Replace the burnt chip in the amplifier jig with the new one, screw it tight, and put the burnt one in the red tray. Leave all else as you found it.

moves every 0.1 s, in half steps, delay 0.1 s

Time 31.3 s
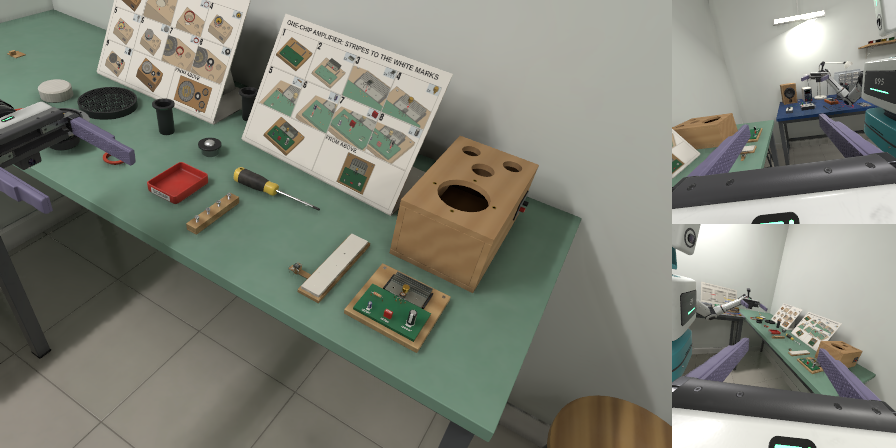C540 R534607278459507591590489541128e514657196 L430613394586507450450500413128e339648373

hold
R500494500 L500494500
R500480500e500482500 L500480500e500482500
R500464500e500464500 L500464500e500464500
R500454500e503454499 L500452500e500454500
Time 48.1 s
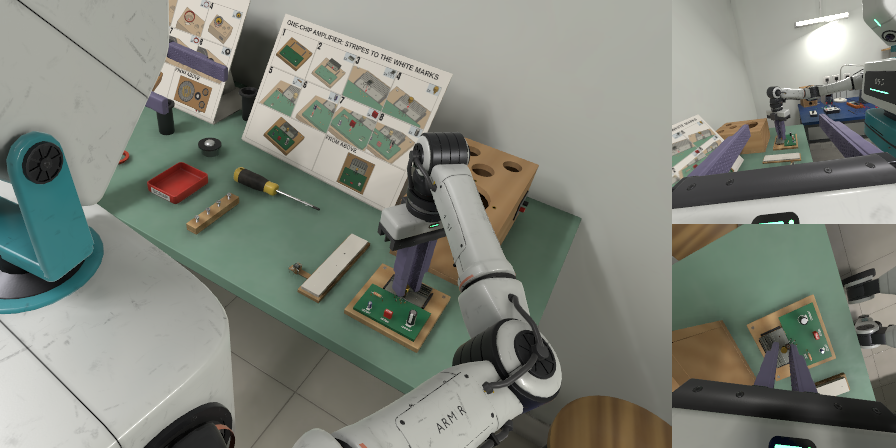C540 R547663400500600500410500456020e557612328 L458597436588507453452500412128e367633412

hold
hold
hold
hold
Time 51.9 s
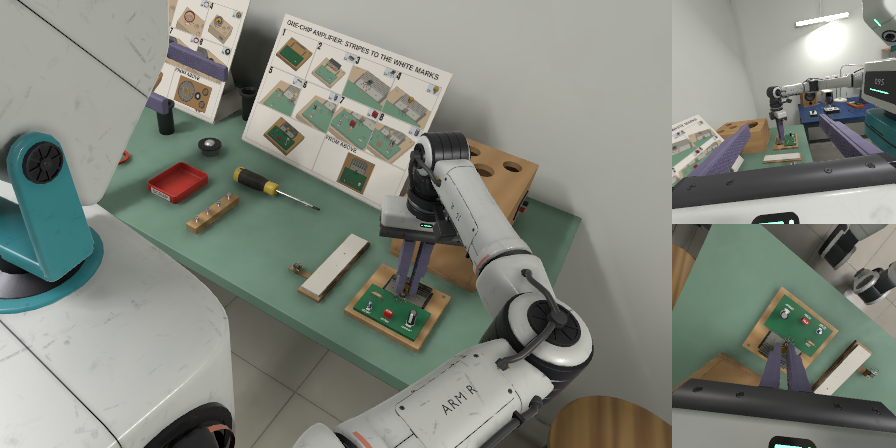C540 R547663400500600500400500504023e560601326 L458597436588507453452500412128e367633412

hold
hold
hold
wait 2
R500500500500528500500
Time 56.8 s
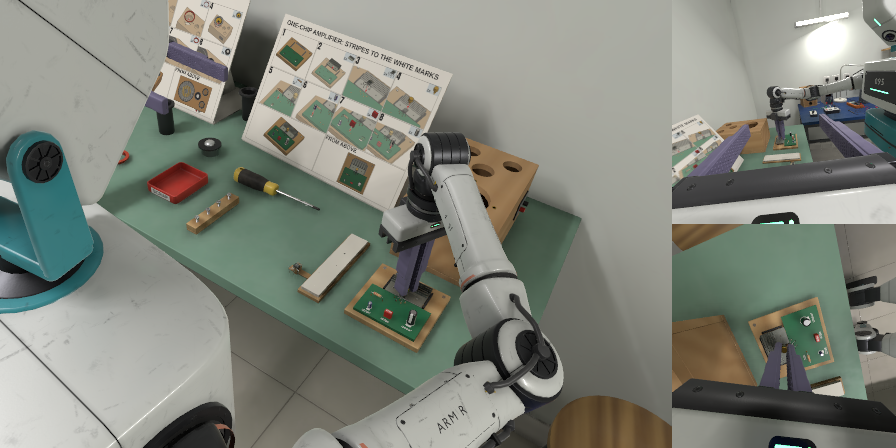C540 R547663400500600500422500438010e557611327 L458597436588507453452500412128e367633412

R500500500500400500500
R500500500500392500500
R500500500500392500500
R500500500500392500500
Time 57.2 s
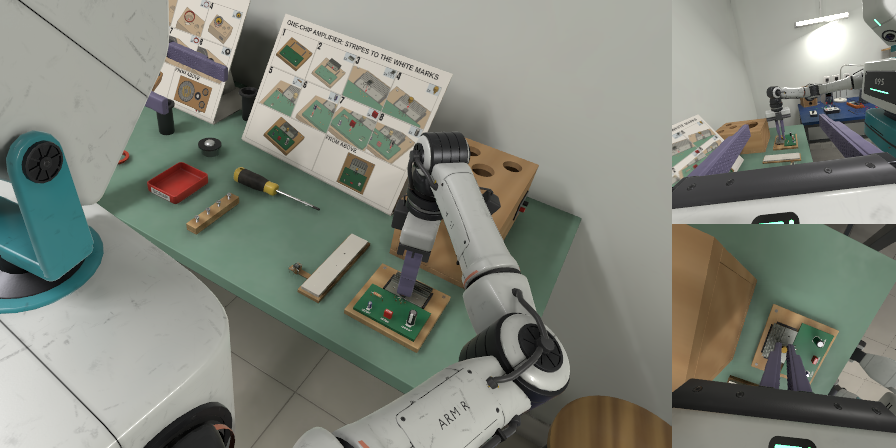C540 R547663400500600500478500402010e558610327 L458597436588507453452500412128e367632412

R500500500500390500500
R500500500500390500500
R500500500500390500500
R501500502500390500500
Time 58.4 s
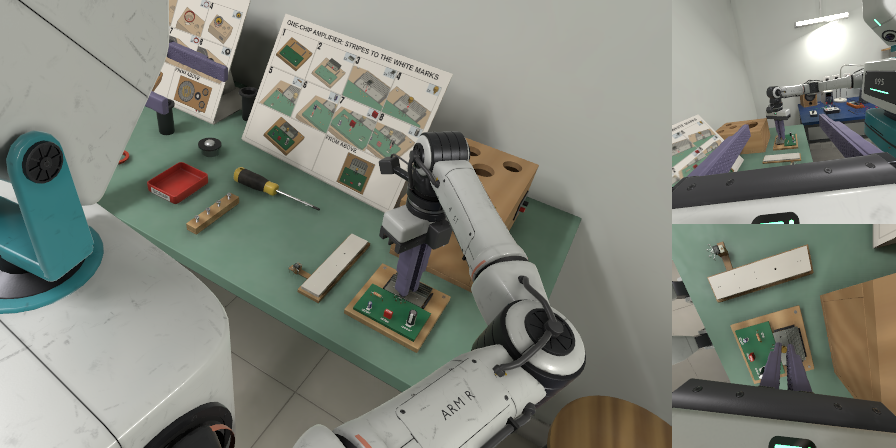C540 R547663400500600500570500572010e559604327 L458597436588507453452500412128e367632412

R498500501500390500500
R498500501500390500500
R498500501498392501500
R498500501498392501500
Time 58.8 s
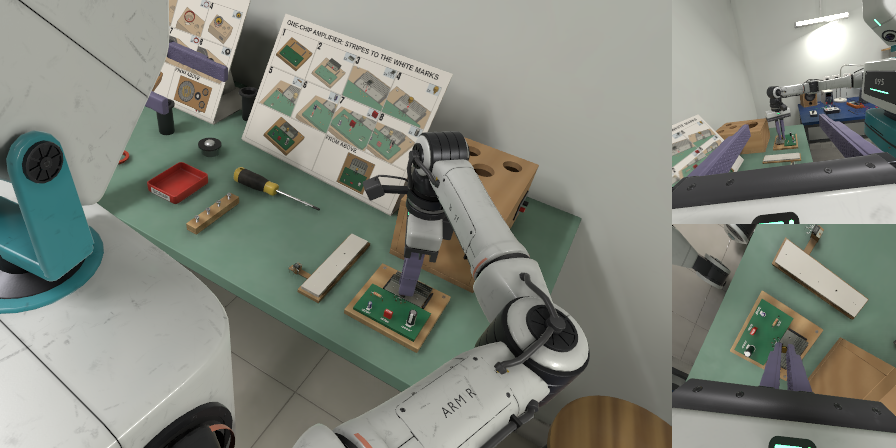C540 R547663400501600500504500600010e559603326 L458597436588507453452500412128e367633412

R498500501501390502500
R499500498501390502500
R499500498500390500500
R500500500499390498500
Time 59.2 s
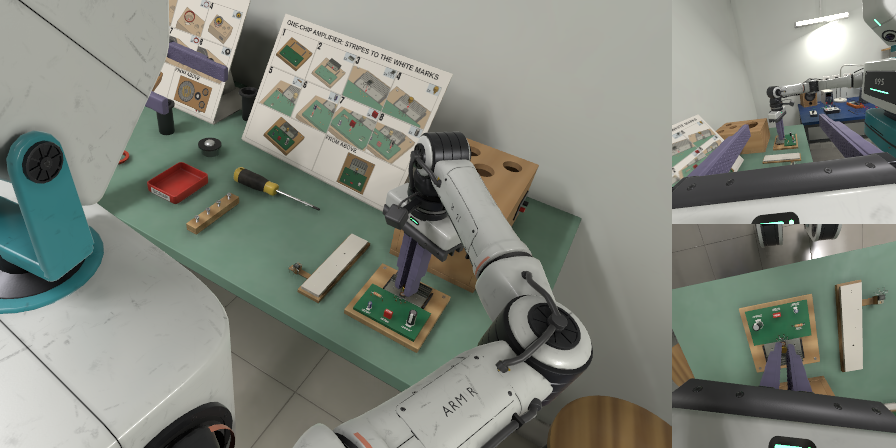C540 R547663400500600500422500563010e560601326 L458597436588507453452500412128e367633412

R500500500500396500500
R500500500500418500500
R500500500500446500515
R500500500500472500510
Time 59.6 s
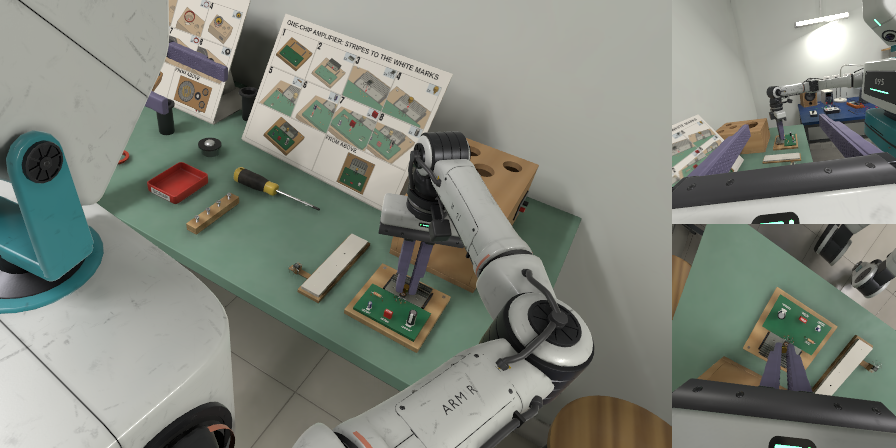C540 R547663400500600500401500510010e560601326 L458597436588507453452500412128e367633412

hold
hold
hold
hold
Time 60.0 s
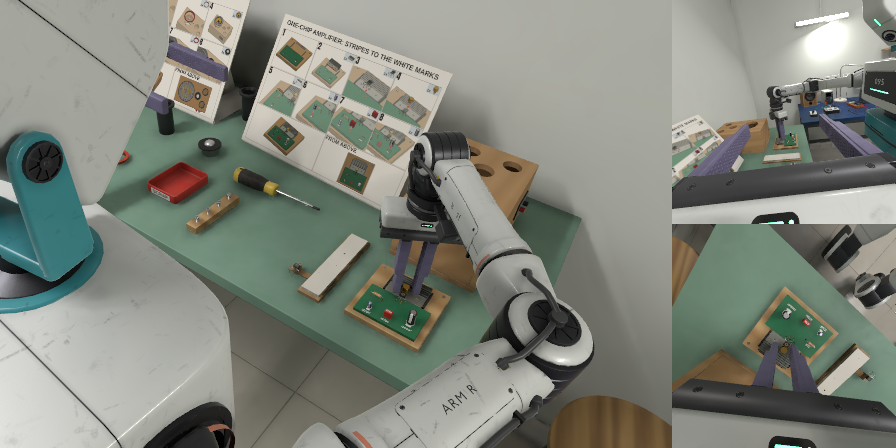C540 R547663400500600500400500502020e560601326 L458597436588507453452500412128e367632412

hold
hold
R500502500500528500500
R500502500500558500500
R500500500500584500500
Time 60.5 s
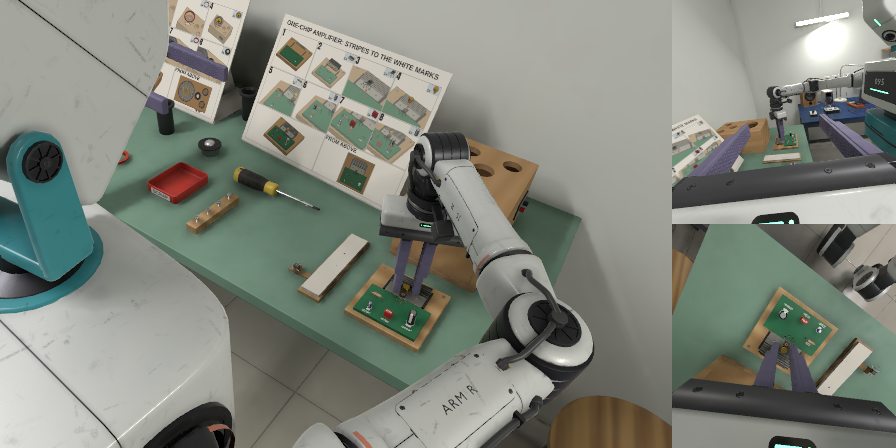C540 R547663400500600500401500517020e560601326 L458597436588507453452500412128e367632412

R500498500500600500500
R500500500500608500500e497512504
R500500500500610500500
R500500500500610500500
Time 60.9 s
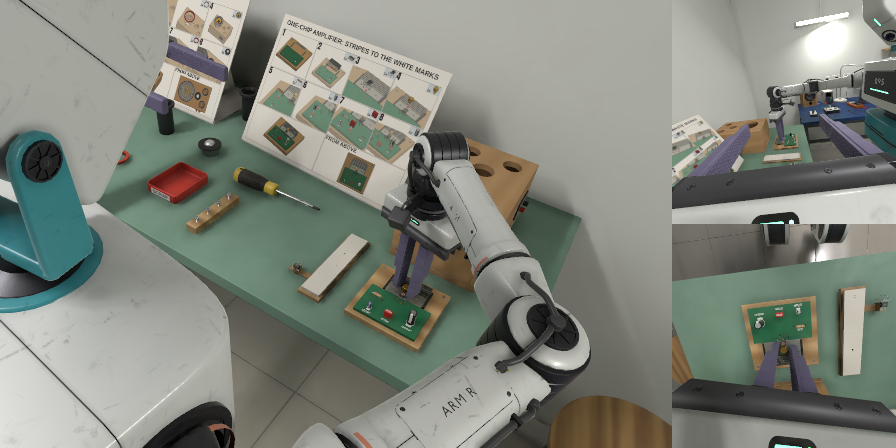C540 R547663400500600500440500580020e559602326 L458597436588507453452500412128e367632412

R500500500500608500500
R500500500500608500500
R500500500500610500500
R500500500500610500500
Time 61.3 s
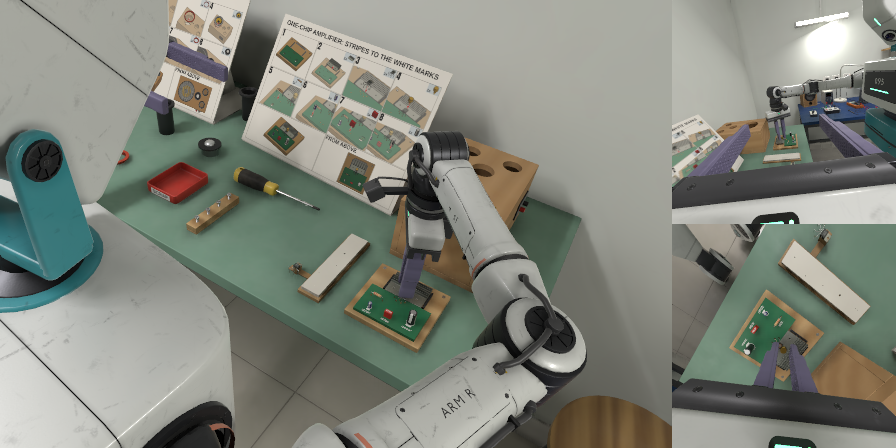C540 R547663400500600500518500598020e559603327 L458597436588507453452500412128e367632412

R500500500500610500500
R500500500500610500500
R500500500500608500500
R500500500502608499500
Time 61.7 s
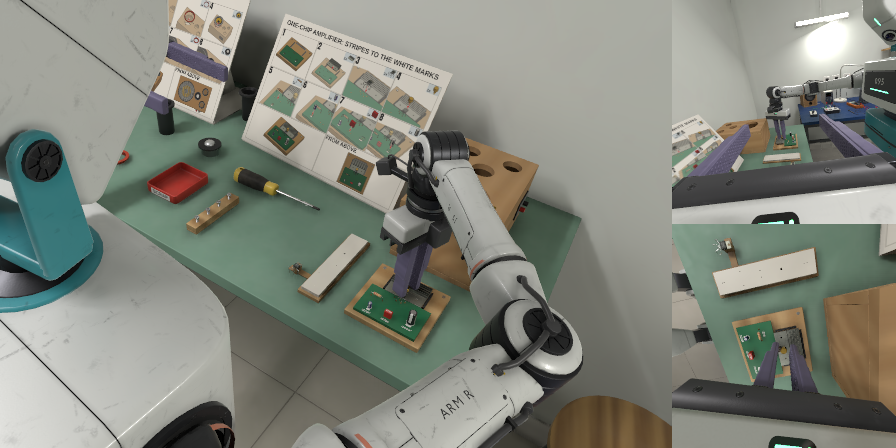C540 R547663400500600499590500544020e559605327 L458597436588507453452500412128e367632412

R500500500502610499500
R502500499500610500500
R500500500500610500500
R500500500500610500500
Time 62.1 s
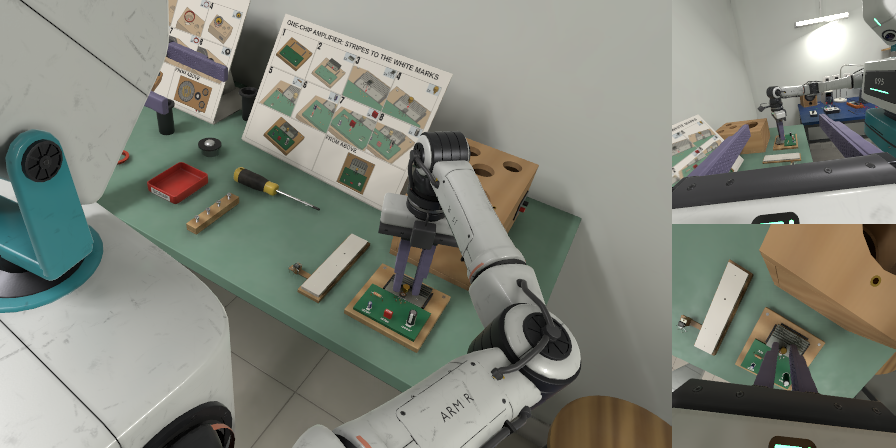C540 R547663400500600500596500473020e559606327 L458597436588507453452500412128e367632412

R500500500500608500500
R500500500500608500500
R500500500500610500500
R500500500500610500500
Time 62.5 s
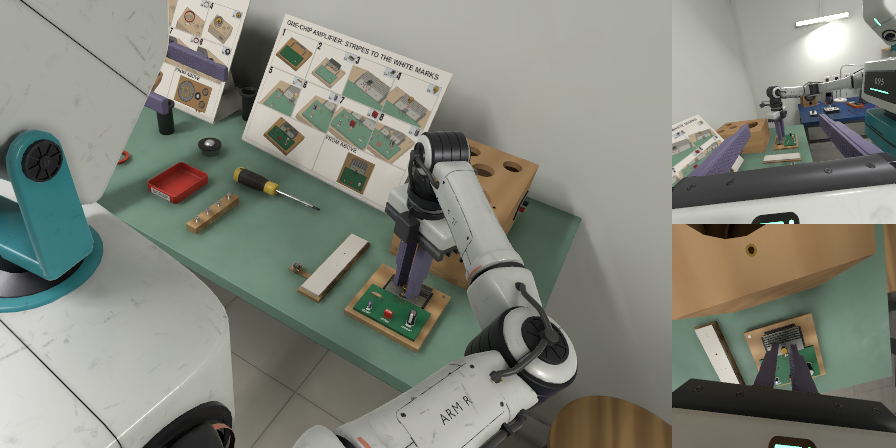C540 R547663400500600500546500411020e558607327 L458597436588507453452500412128e367632412

R500500500500610500500
R500500500500608500500
R498500501500608500500
R498500501500610500500
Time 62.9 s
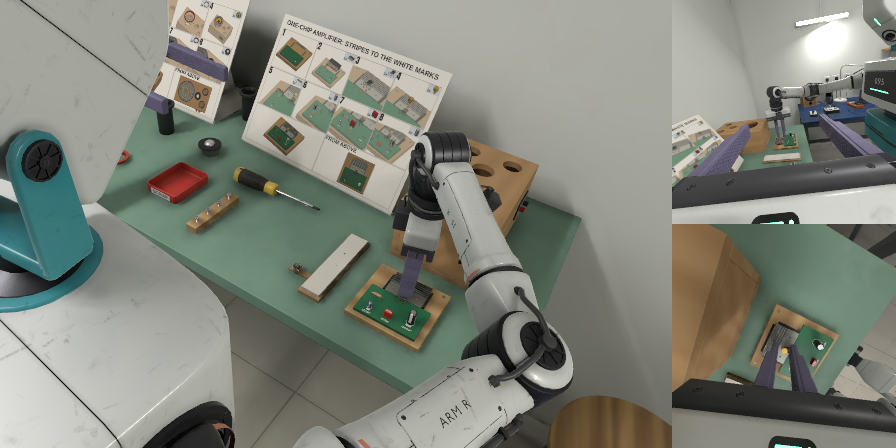C540 R547663400500600500465500406020e558609327 L458597436588507453452500412128e367632412

R500500500500606500500e495518503
R500500500500582500500
R500500500500554500500
R500500500498526501500
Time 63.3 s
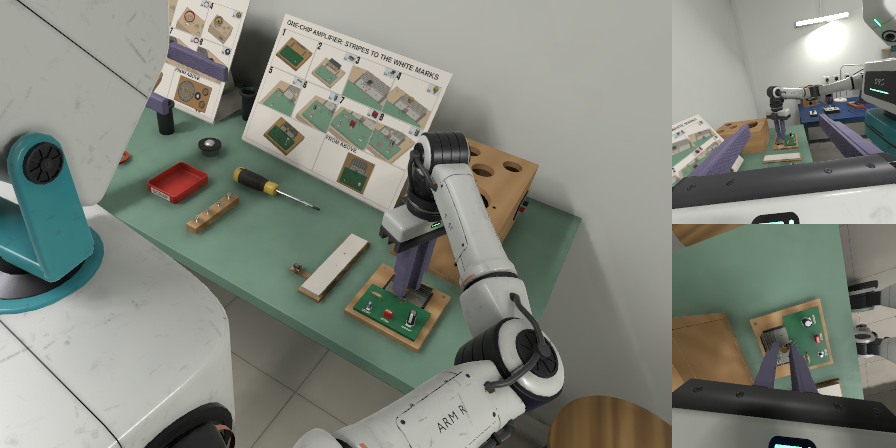C540 R547663400500600501414500450020e557612327 L458597436588507453452500412128e368633412

R500500500498508501500
R500500500
R502500499500500500480
hold
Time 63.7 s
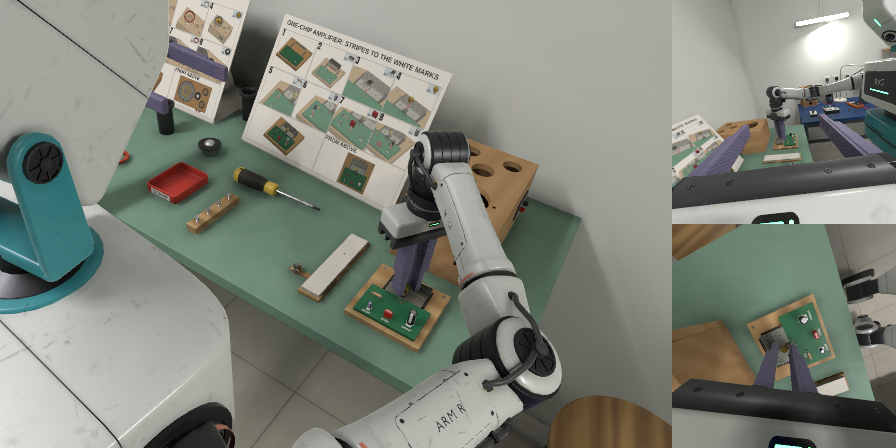C540 R547663400500600500410500456020e557612328 L458597436588507453452500412128e367633412

hold
hold
hold
hold
hold
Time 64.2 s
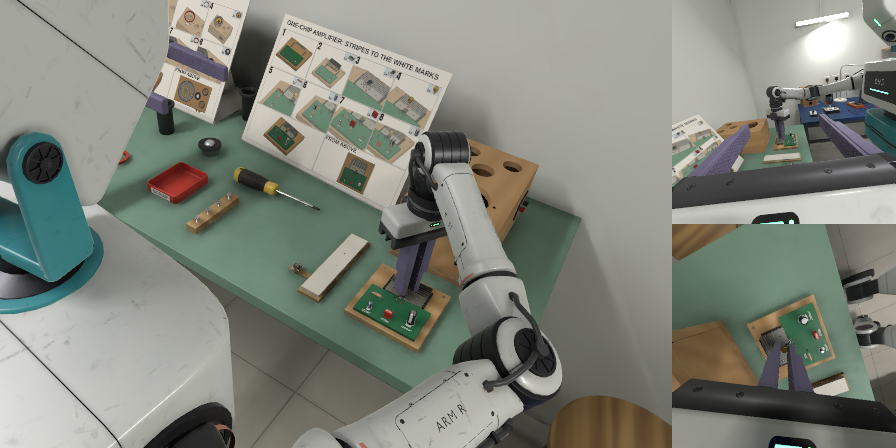C540 R547663400500600500410500456011e557612328 L458597436588507453452500412128e367633412

hold
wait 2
R500500500500472500500
R500500500500442500500
R500500500500416500500
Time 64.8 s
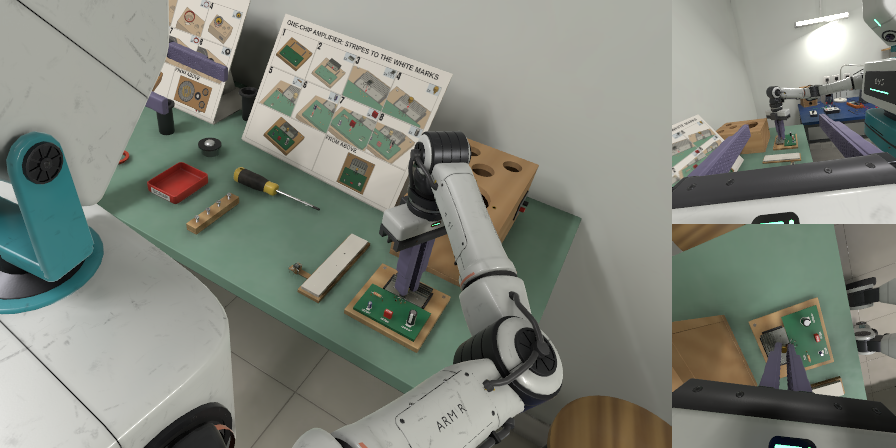C540 R547663400500600500421500438011e557611328 L458597436588507453452500412128e367633412

R500500500502400499500
R500500500502392499500
R500500500500392500500
R500500500499392498500
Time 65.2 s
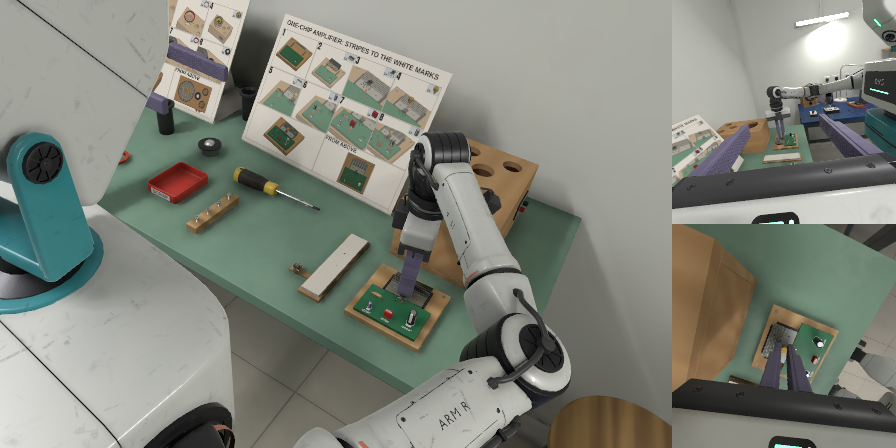C540 R547663400500600500488500401011e558609327 L458597436588507453452500412128e367633412

R500500500500390500500
R500500500500390500500
R500500500500390500500
R500500500500390500500
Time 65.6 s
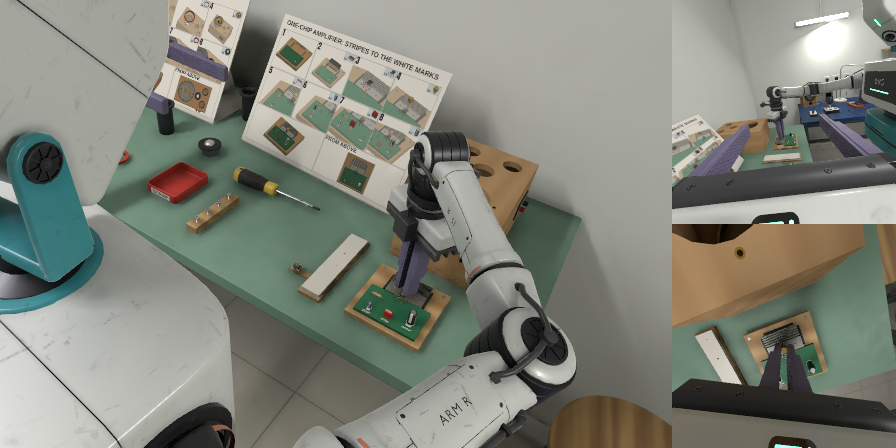C540 R547663400500600500557500418011e558607327 L458597436588507453452500412128e368633412

R500500500500392500500
R500500500500392500500
R500500500500390500500
R500500500500390500500
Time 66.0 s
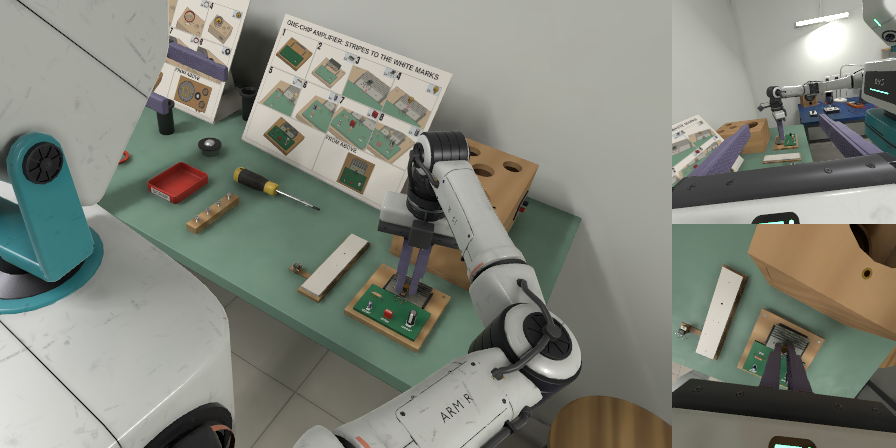C540 R547663400500600500599500486011e559605327 L458597436588507453452500412128e368633412

R500500500500390500500
R498500501500392500500
R498500501500392500500
R498500501500390500500
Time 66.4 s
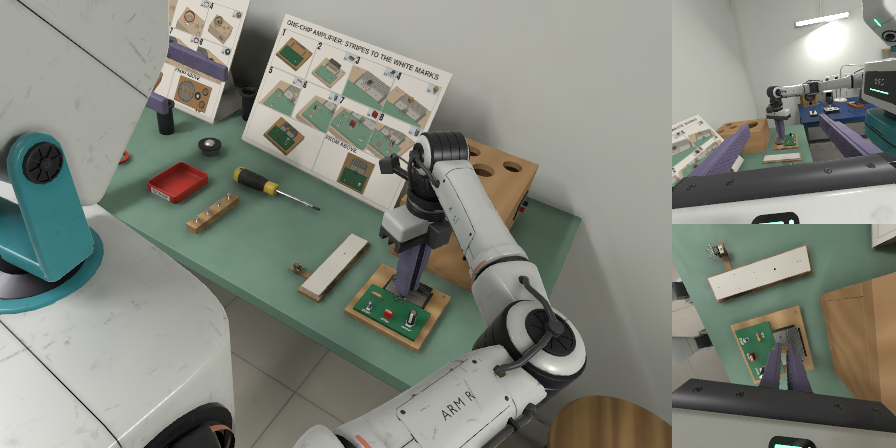C540 R547663400500600500570500571011e559604326 L458597436588507453452500412128e368633412

R500500500500390500500
R500500500500390500500
R500500500498390501500
R500500500498392501500
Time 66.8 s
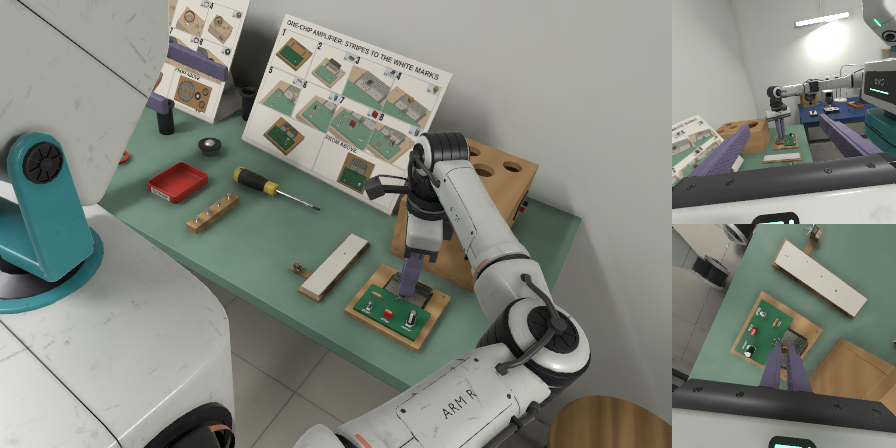C540 R547663400500600500495500600011e559602326 L458597436588507453452500412128e367633412

R500500500500392500500
R500500500500390500500
R500500500500390500500
R500500500500390500500
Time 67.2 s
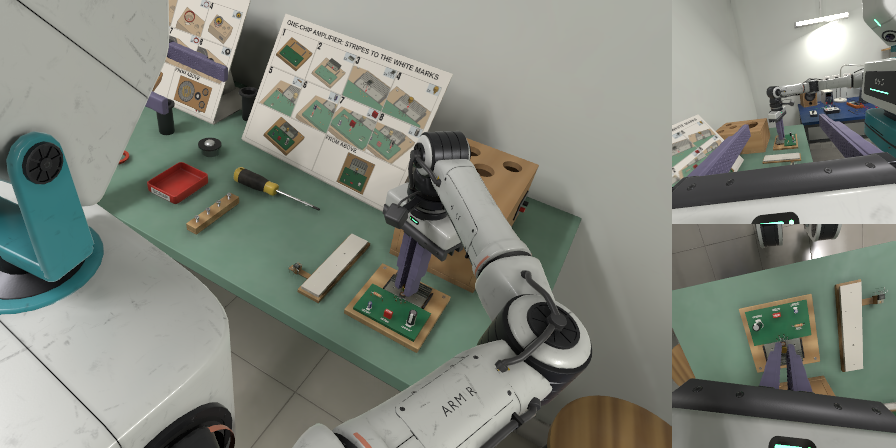C540 R547663400500600500423500564011e559601326 L458597436588507453452500412128e367633412

R500500500500396500500
R500500500500420500500
R500502500500446500514
R500502500500472500509
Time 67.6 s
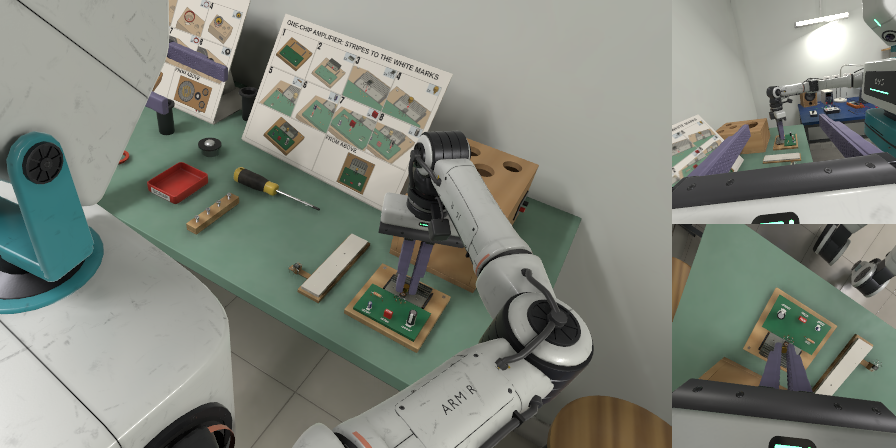C540 R547663400500600500400500507011e559601326 L458597436588507453452500412128e367633412

hold
hold
R500500500500500500500
R500500500
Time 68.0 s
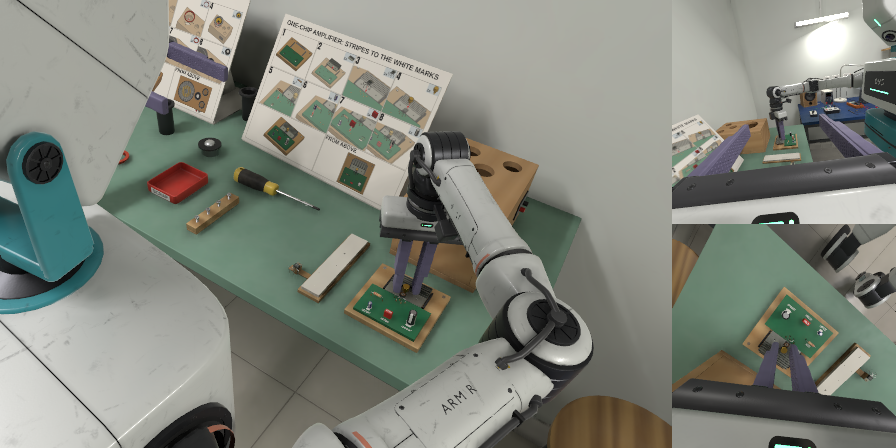C540 R547663400500600500400500504020e559601326 L458597436588507453452500412128e367633412

hold
hold
R500500500500528500500
R500500500500558500500
R500500500500582500500
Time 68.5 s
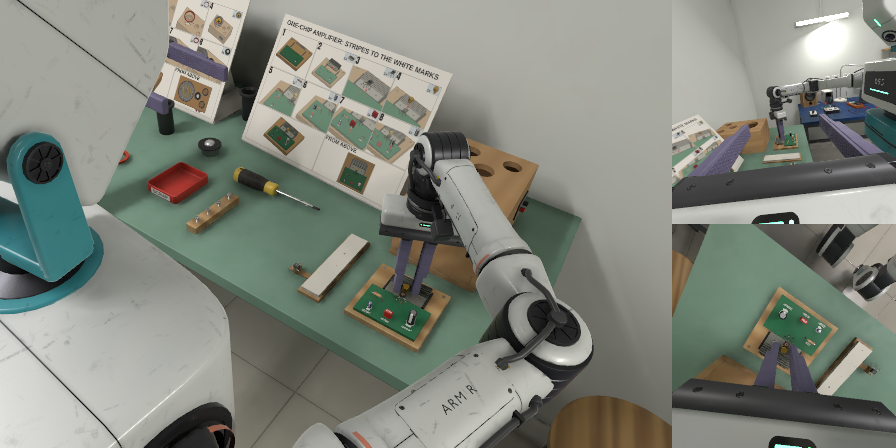C540 R547663400500600500402500518020e559601326 L458597436588507453452500412128e367633412

R500500500500598500500
R500500500500606500500
R500500500500608500500
R500500500500608500500
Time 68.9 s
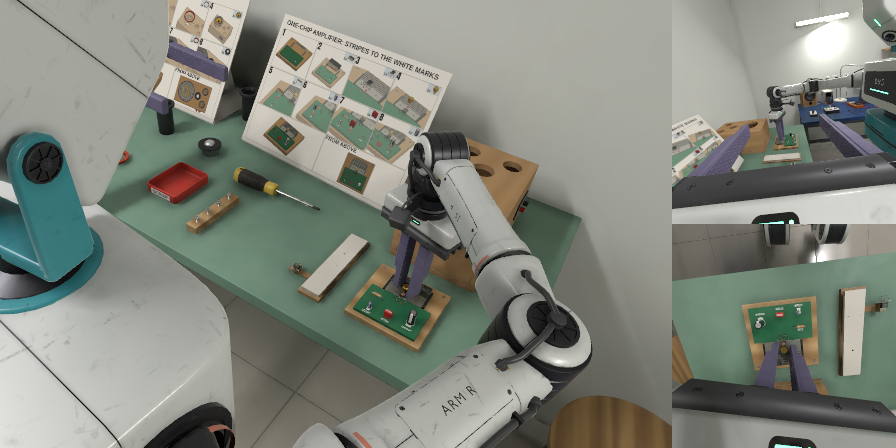C540 R547663400500600500439500580020e559601326 L458597436588507453452500412128e367633412

R500500500500608500500e498512501
R500500500500608500500
R500500500500608500500
R500500500500608500500
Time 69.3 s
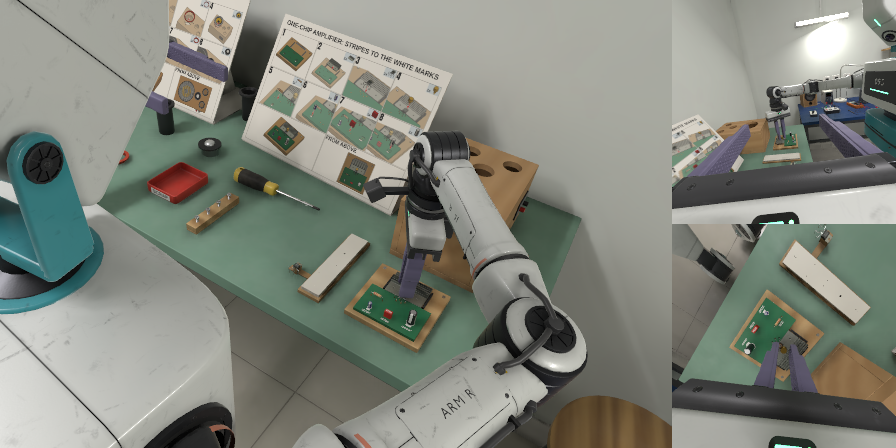C540 R547663400500600500527500596020e559603327 L458597436588507453452500412128e367633412

R500500500500608500500
R500500500500608500500
R500500500502608499500
R500500500502608499500
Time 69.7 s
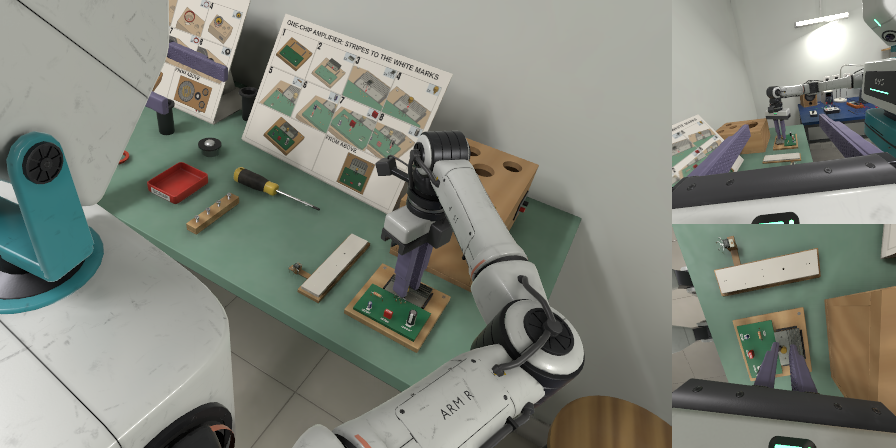C540 R547663400500600500589500546020e559604327 L458597436588507453452500412128e367633412

R500500500500608500500
R500500500500608500500
R500500500500608500500
R500500500500608500500
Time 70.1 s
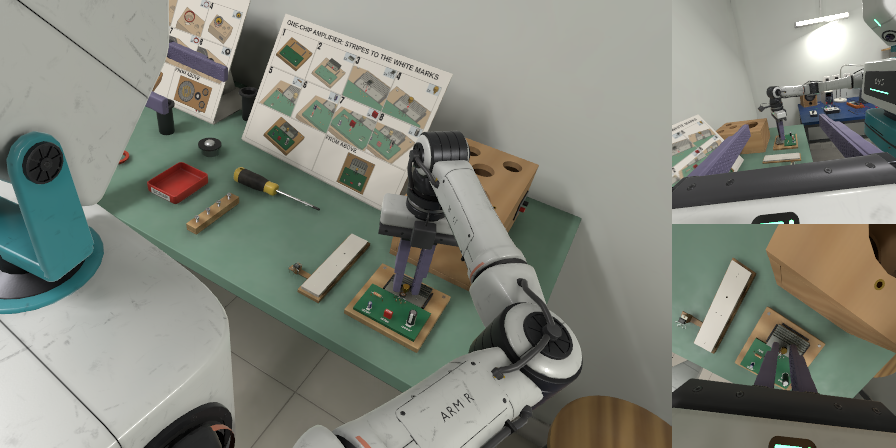C540 R547663400500600500597500477020e559605327 L458597436588507453452500412128e367633412

R500500500500608500500
R500500500500608500500
R500500500500608500500
R500500500500608500500
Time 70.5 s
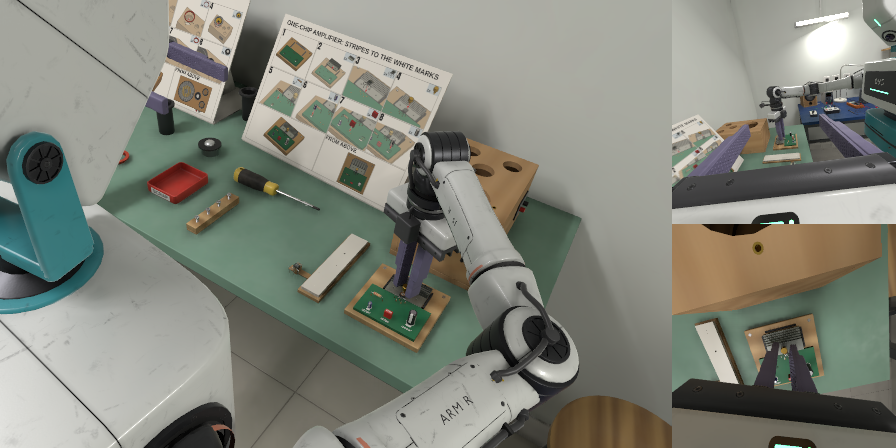C540 R547663400500600500549500413020e559607327 L458597436588507453452500412128e367633412

R500500500500608500500
R500500500500608500500e496512502
R500500500500608500500
R498500501500608500500
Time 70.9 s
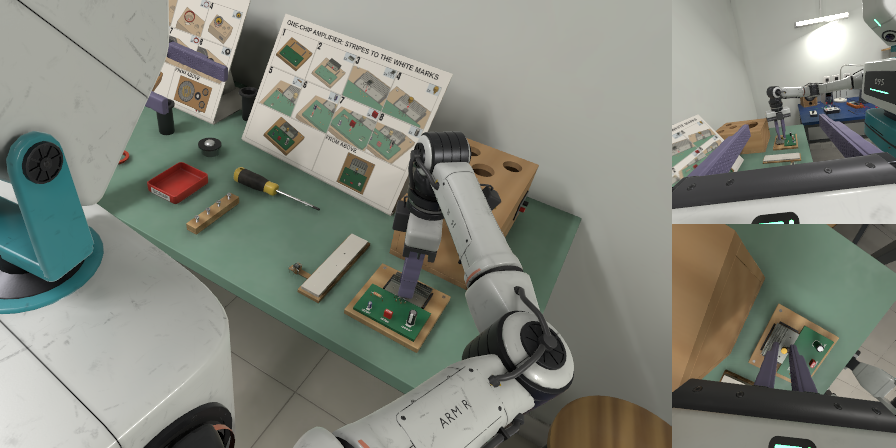C540 R547663400500600500470500405020e558609327 L458597436588507453452500412128e367633412

R500500500500604500500
R500500500500580500500
R500500500500554500500
R500500500500528500500
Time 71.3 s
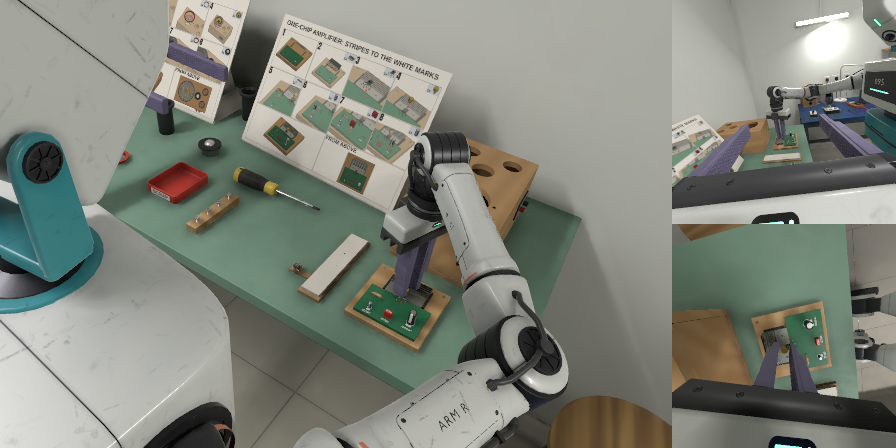C540 R547663400500600500415500448020e557611327 L458597436588507453452500412128e367633412

hold
hold
R500500500498498501480
hold
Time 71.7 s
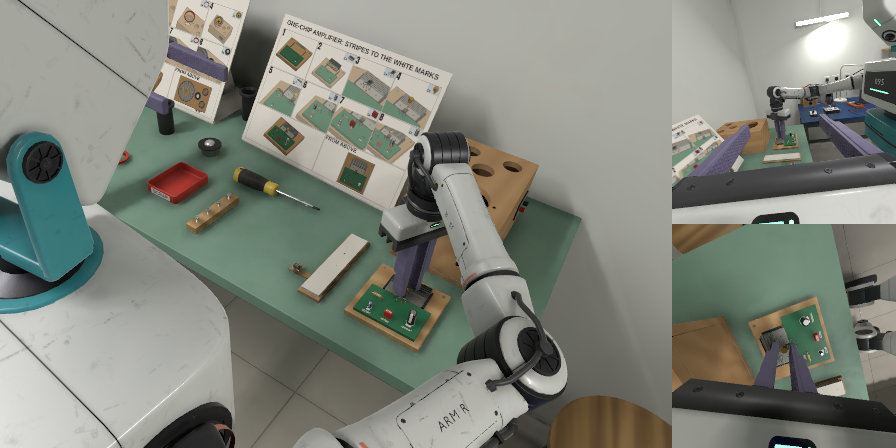C540 R547663400500600500413500451020e557611327 L458597436588507453452500412128e367633412

R500500500500500500500
R500500500
hold
hold
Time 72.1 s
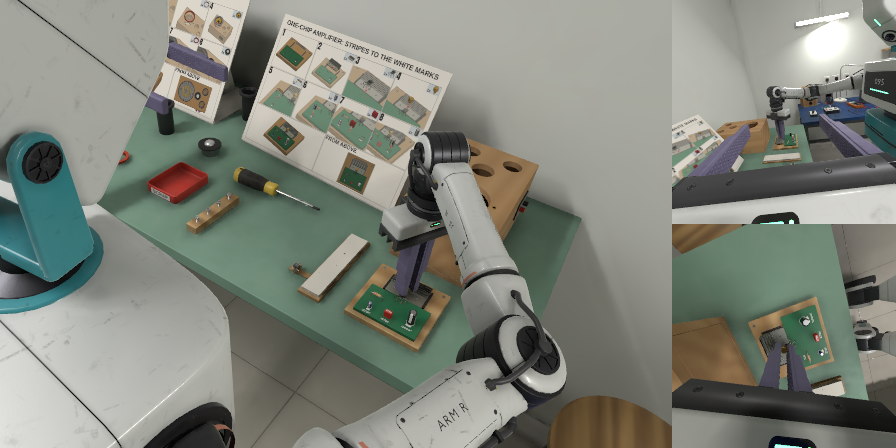C540 R547663400500600500413500451011e557611327 L458597436588507453452500412128e367633412

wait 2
R500500500500472500500
R500500500500442500500
R500500500500418500500
R500500500500402500500
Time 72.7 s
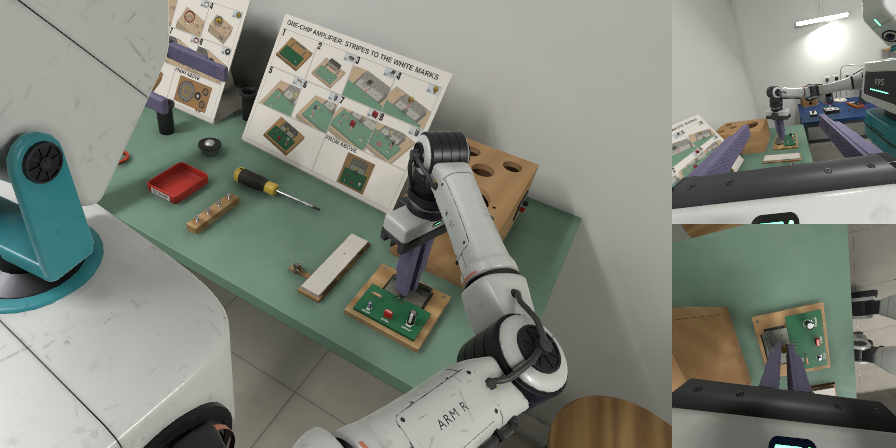C540 R547663400500600500425500433011e557610327 L458597436588507453452500412128e367633412

R500500500500394500500
R500500500500392500500
R500500500500392500500
R500500500500392500500
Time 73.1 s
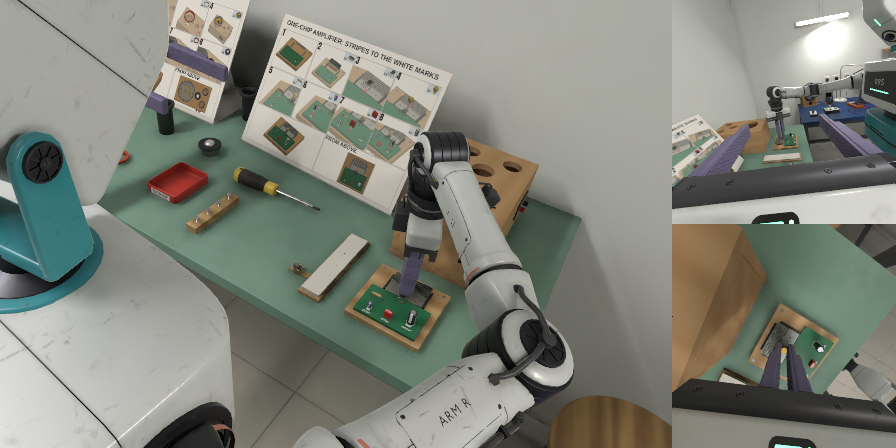C540 R547663400500600500493500400011e558608327 L458597436588507453452500412128e367633412

R500500500500392500500
R500500500500392500500
R500500500500392500500
R500500500500392500500
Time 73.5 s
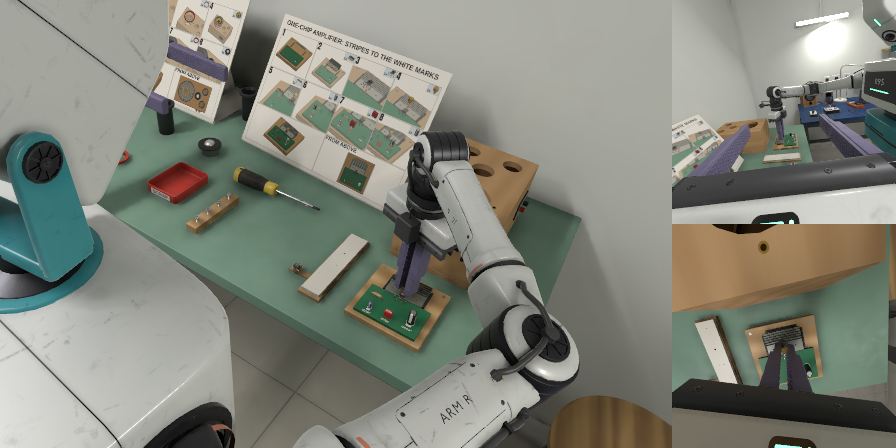C540 R547663400500600500575500434011e559606327 L458597436588507453452500412128e367633412

R500500500500392500500
R500500500500392500500
R500500500500392500500
R500500500500392500500
